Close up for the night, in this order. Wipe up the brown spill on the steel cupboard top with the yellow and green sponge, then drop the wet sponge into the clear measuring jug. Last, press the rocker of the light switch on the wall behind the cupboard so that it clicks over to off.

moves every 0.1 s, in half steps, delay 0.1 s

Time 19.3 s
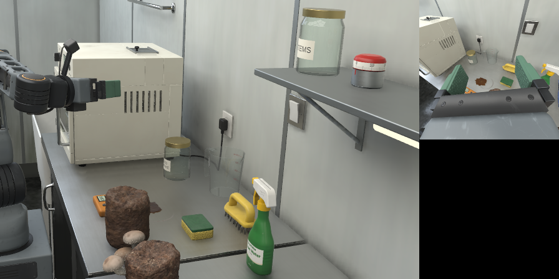C517 R440568568563507578578488438094e357564597

hold
R509504502501504502500
R522512504502510506500
R543526510502518508500
R564538518503524510500
R582548521503528511500
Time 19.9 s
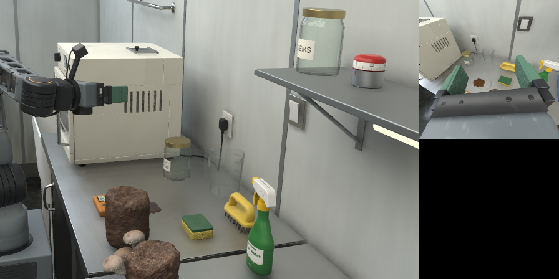C517 R446572569569509572572492431094e355564597

R588554524504532513500
R590556521505534515500
R590558523505538517500
R588558522505540517500
R585558518505544517500
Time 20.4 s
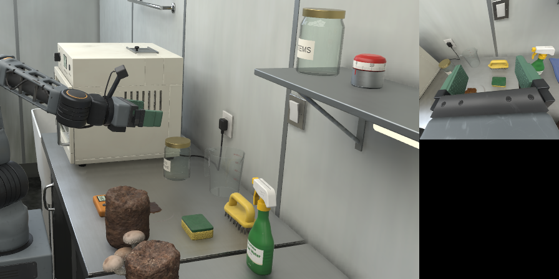C517 R470587576586517549549503413094e353564592

R580556516506546519500
R569554515508546520500
R558548512508544519500
R548544508506544519500
R537538506506546519500
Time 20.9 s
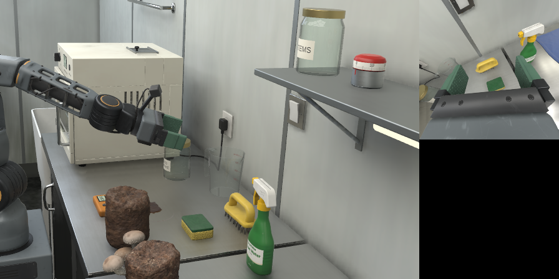C517 R488601580594531513509514401094e359562585

R526534505506546519500
R515530502506544521500
R505526496506544521500
R497528497506544519500
R494534500506544519500
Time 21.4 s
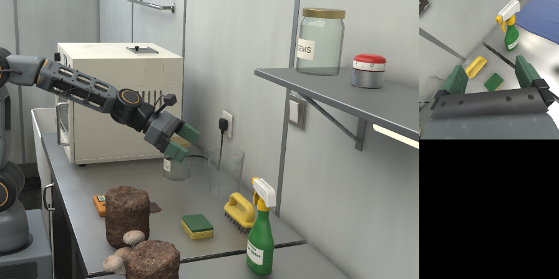C517 R493609580585548478466517407094e368562584

R495546506506544519500
R499558511506544519500
R505572517506544521500
R511582524506544521500
R516590531506542519500
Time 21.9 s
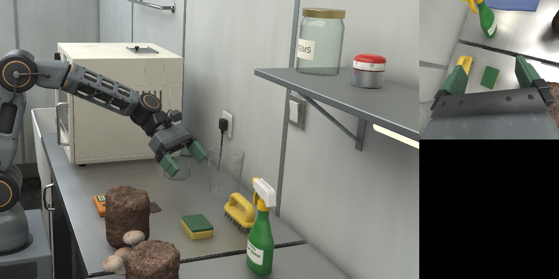C517 R493624583560564451430512430094e383564587

R519596534505540517500
R521594535505536515500
R521590535504532513500
R517570528503524511500
R512548519504518507500
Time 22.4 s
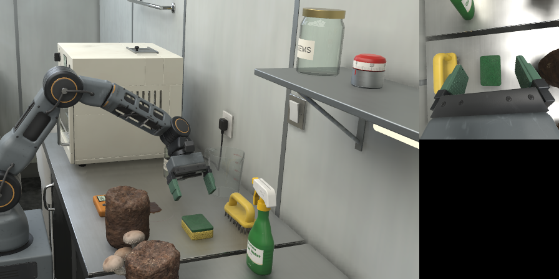C517 R498648592531572438410502457094e407575597

R507524510503510503500
hold
R500500500501500502500
hold
hold
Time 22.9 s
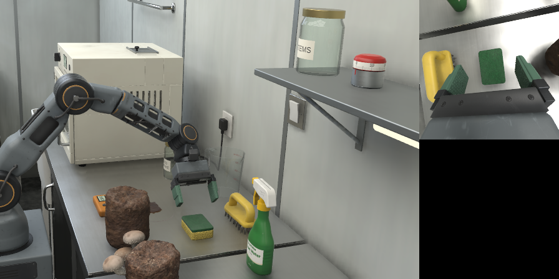C517 R499653594524574438407500463094e414580600

R500502500
R499512498
R501526496
R502540493
R502548493499502498500
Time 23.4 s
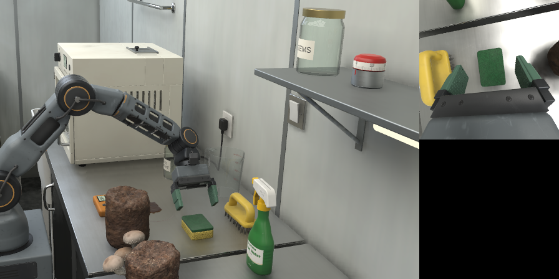C517 R499657593524574438407500463094e415581600

R502550493
R502550493500502500468
R502540493
R503530495
R501516498
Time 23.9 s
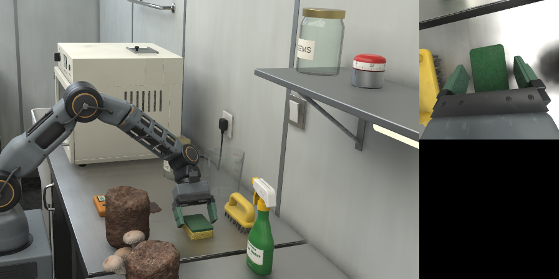C517 R500669592524574437406500465083e419585601

hold
hold
R500498500500500500490
R500498500500500500490
R500500500500500500490
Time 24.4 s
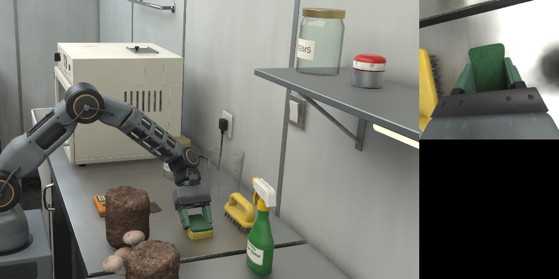C517 R500670591524574437406500465054e420586601

hold
hold
hold
hold
hold
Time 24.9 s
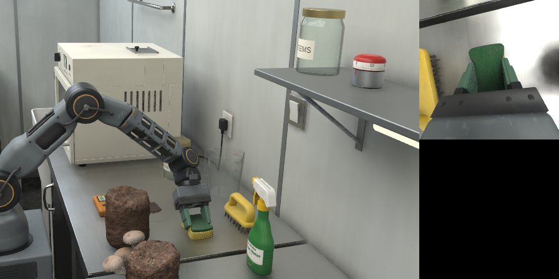C517 R500670591524574437406500465046e420586601

R496484501
R489470505500498500500
R473462521500490500500
R455466537500480500500
R436478551500474500500
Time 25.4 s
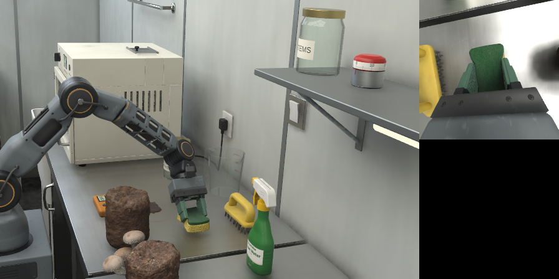C517 R496664594527574438408500460046e416582601

R438492546500476500500
R468500524
hold
R502500499
hold
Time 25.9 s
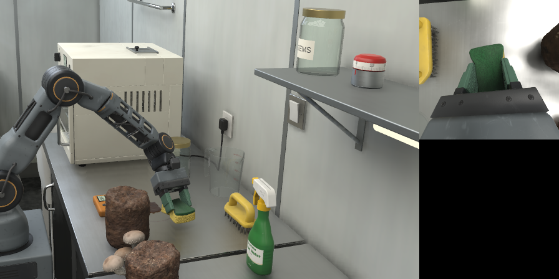C517 R486662602535574442414500449046e406575602

R497500503500498500500
R486500508500496500500
R468500518500492500500
R449500532500486500500
R435502542500480500500
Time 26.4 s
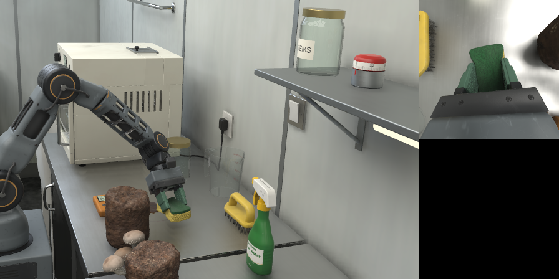C517 R482662604537574444417500445046e404574602

R430502544500474500500
R434506543500470500500
R440510543501470502500
R449514540501474502500
R464520532501482502500
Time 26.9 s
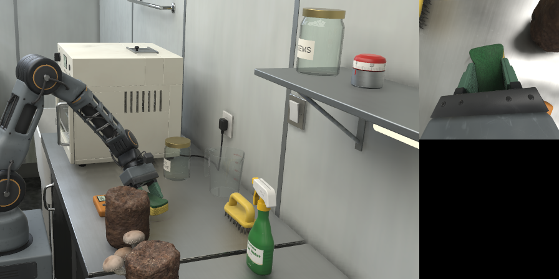C517 R465664616550574455433500426046e391568602

R474526525500488500500
R486530515500494500500
R493528506
R500516500
hold
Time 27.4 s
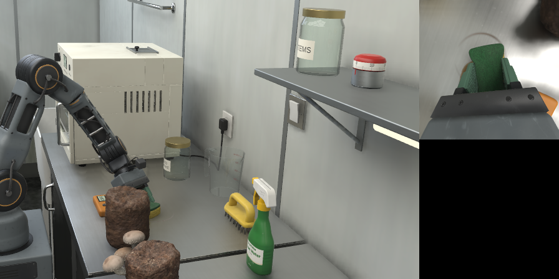C517 R460670621553574459439500421046e390569604

hold
R503504503
R513502515
R523502529
R530502539
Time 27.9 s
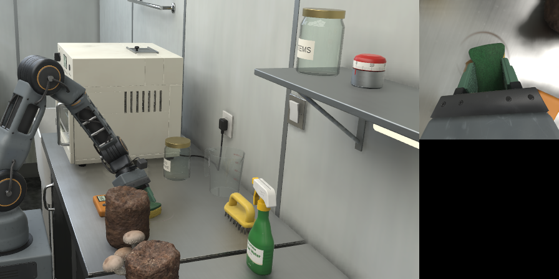C517 R461670622553574459439500421046e391569605

R534500542
R534500544
R528502544
R507502546
R485502542
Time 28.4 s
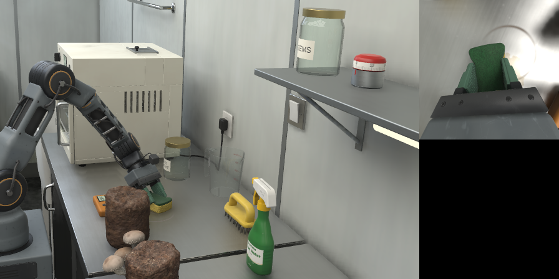C517 R468670633553574458439499421046e397574612

R466500533
R458502515
R457502490
R462502470
R463502459
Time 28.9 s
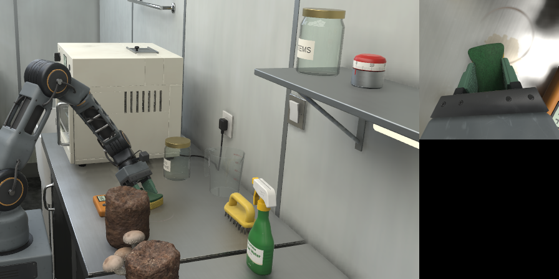C517 R459670637553574459439500421046e393573614

R468502455
R475502451
R487502456
R510502472
R531502493
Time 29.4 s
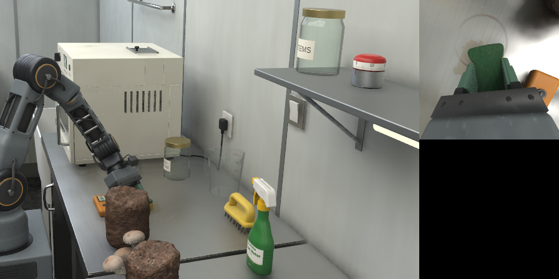C517 R453670627553574459439500421046e388569607

R538502516
R538502535
R535502542
R535500542
R532502538
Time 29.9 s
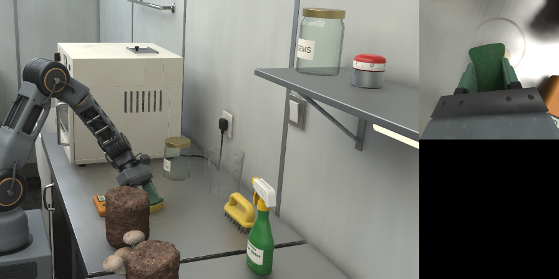C517 R462670633553574458439500421046e393572611

R524502530
R513502517
hold
hold
R504488501497494503500
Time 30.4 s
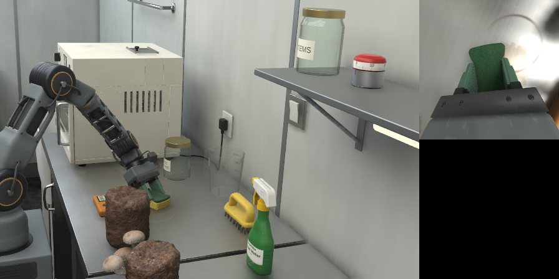C517 R466670638553574458439500421046e397575615

R509476502489488505500
R515464502480478510500
R522456504472470512500
R531444505469466514500
R538438507465464515500
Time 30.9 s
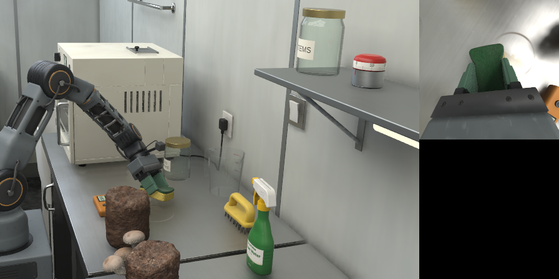C517 R470662639555571456455482413046e396574613

R538440507467464516500
R524466503478478511500
hold
R500500500
hold
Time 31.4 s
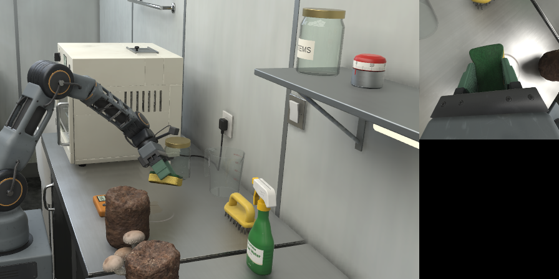C517 R476652640557568454475461411046e396573612

R500500500500500500500
hold
hold
R502498499
R508492500495494504500
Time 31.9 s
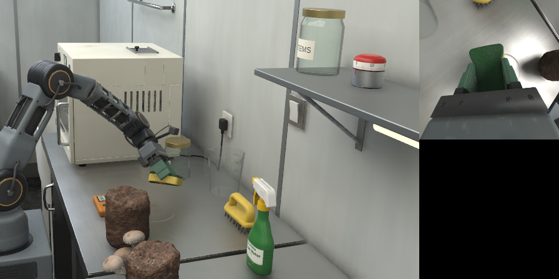C517 R476652640557568454475461411046e396574612

R515482500487486506500
R523468501478476511500
R533458505470470513500
R538454507467466514500
R538452509467464516500
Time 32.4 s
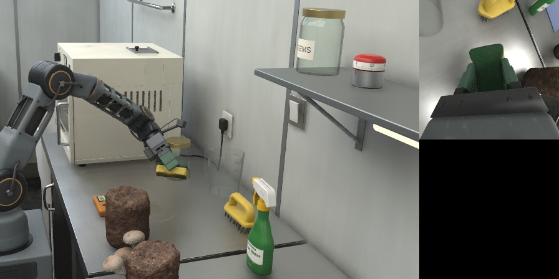C517 R482645640560565453495444417046e397574612

R538450509465462517500
R535454512465462517500
R532458516465462517500
R532456517463462515500
R531458520463462515500
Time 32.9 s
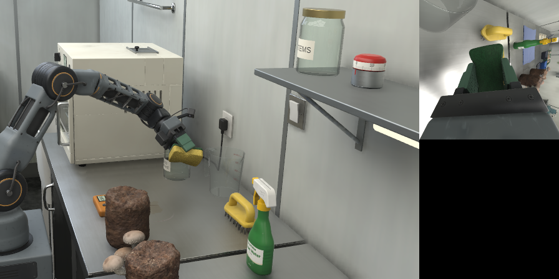C517 R492633644566560455531424443046e398575612

R528460523465462517500
R526460525465460517500
R526462525465460517500
R527468527465462517500
R528472529465462517500
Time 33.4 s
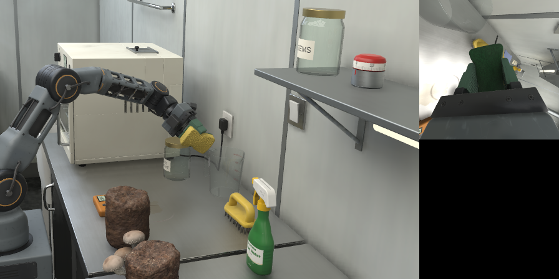C517 R499622650572557461556419485046e400577614

R530478531465462515500
R532484530465462515500
R534492530465462517500
R536498529463462517500
R538506528463462515500
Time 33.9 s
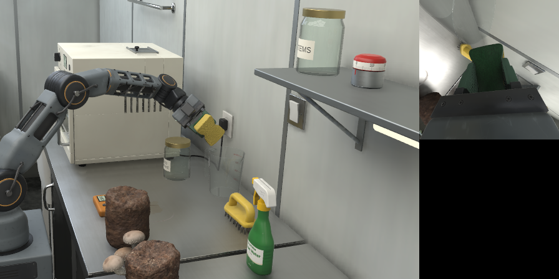C517 R507618658576557469565431531046e405581618

R538512528465462517500
R540518528467464516500
R539520526469466514500
R531520520476474509500
R519514513485482507500
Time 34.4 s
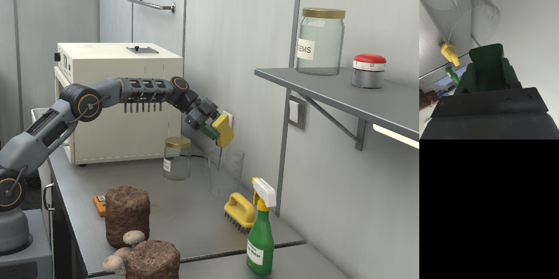C517 R518622666577560476557455569046e413591623

R508506506493492504500
hold
hold
R500500500
hold
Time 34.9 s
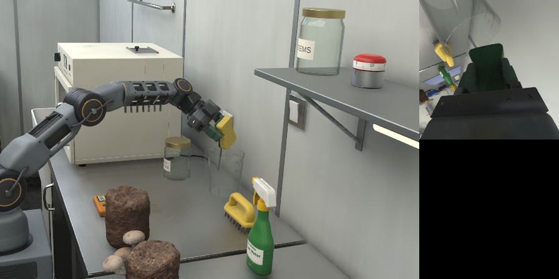C517 R519624667576560477554460574046e416595625

hold
hold
R500514500
R500530500
R500536500500498500500
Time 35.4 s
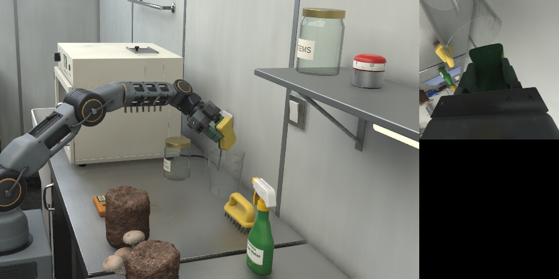C517 R519626667576560477554460574046e416595625

R500530500500498500532
R500518500
hold
hold
hold
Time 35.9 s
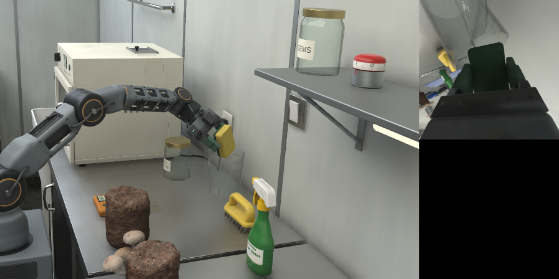C517 R519631667576560477554460574067e416595625

hold
hold
hold
hold
hold
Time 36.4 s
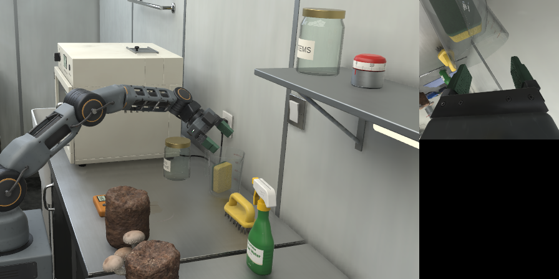C517 R519631667576560477554460574078e416595625

hold
hold
hold
hold
hold
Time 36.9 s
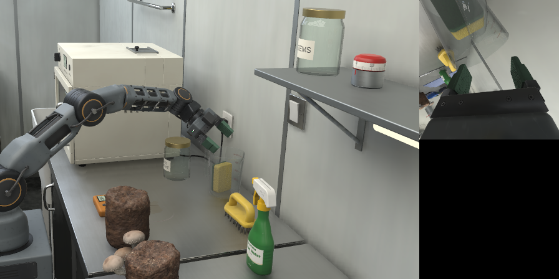C517 R519631667576560477554460574078e416595625

hold
R504482493498498499460
R509464483493496496460
R523446458488490493460
R535440435484486490500
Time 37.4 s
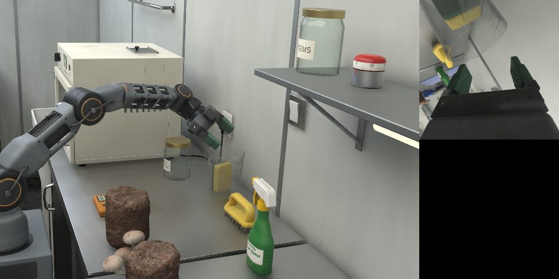C517 R521626665578558477551462577073e415594624

R544440418481484487460
R547444413479482485460
R549446412477480486460
R550444410476480484460
R553446411474478483500
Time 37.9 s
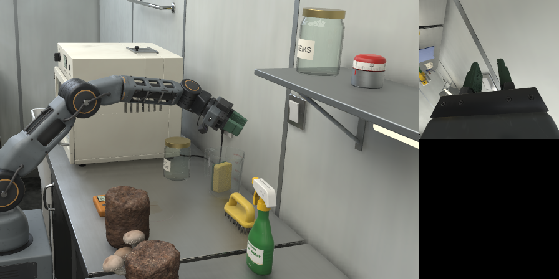C517 R533611643588544481533472590028e415585612

R555448412471478481500
R557448412472478483500
R558450414475480485500
R554452417479482485500
R551458426482484489500
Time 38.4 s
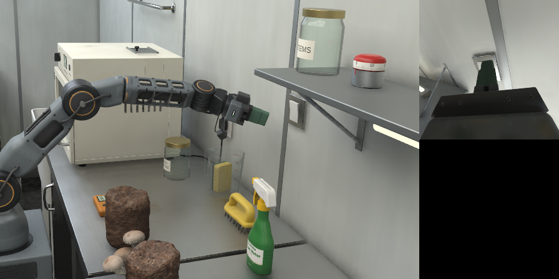C517 R548597619596527491512492599000e418584601

R539466442487488491500
R528476460491492492500
R514486483
hold
R500500500
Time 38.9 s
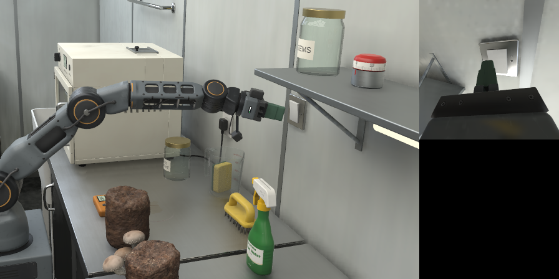C517 R556591608598520497504500600000e423587595

hold
hold
R504500501
R509498502499498498500
R511498503
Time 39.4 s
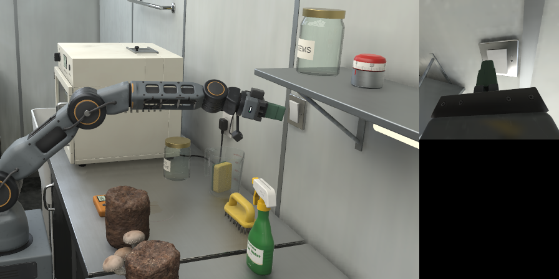C517 R556591608598520497504500600000e424588595

R509496502499496498500
R509496503499496498500
R509498502501498498500
R509498502501498498500
R509496502499498496500
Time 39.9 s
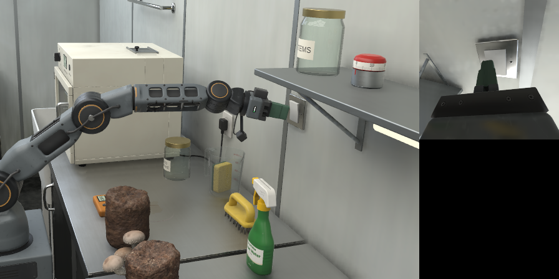C517 R559590609598518499501500600000e426591595

R511496501499496496500
R511498503
R509498503
R507500504
R507500504
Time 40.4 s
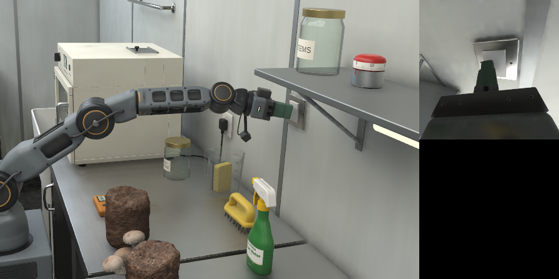C517 R561589610599516501499500600000e429594595

R509500503
R511500503
R512500505
R509502503
R512500505
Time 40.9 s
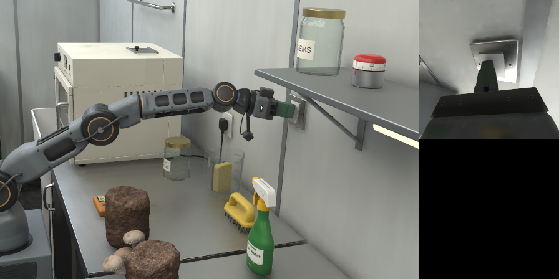C517 R563589610599517501499500600000e432599596

R502502499
hold
hold
hold
hold
